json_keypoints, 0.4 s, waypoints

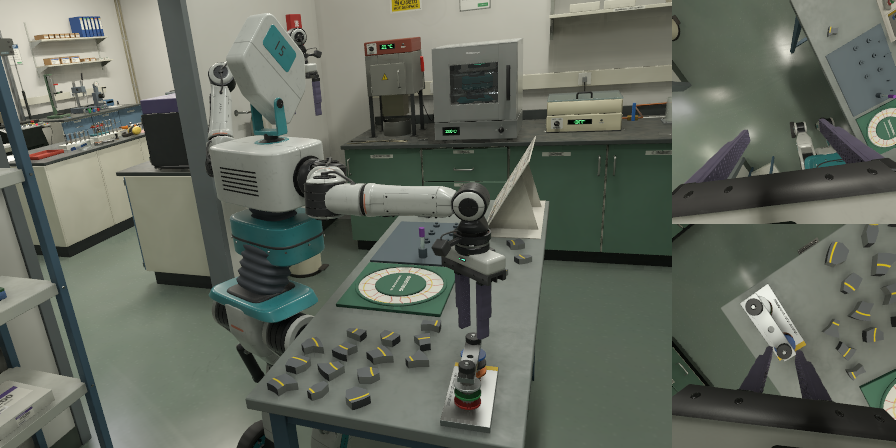R -82 -741 954, -1 0 -100, 31 95 -1, 42. L 437 243 1277, 0 0 -100, 0 -100 0, 128. Base. Camera -918 -1236 1519, 66 67 -32, 69 -72 -10
{"right": {"points": [-81.5, -740.8, 1073.7, -91.8, -770.6, 953.9, -72.8, -711.8, 953.5]}, "left": {"points": [437.3, 242.8, 1396.8, 437.3, 168.7, 1276.8, 437.4, 316.7, 1276.7]}, "base": [0.0, 0.0, 0.000]}

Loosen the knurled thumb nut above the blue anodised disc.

{"right": {"points": [-81.9, -740.8, 1051.7, -92.1, -769.7, 931.6, -72.4, -711.2, 931.8]}, "left": {"points": [437.2, 242.8, 1396.8, 437.2, 168.8, 1276.8, 437.2, 316.8, 1276.8]}}
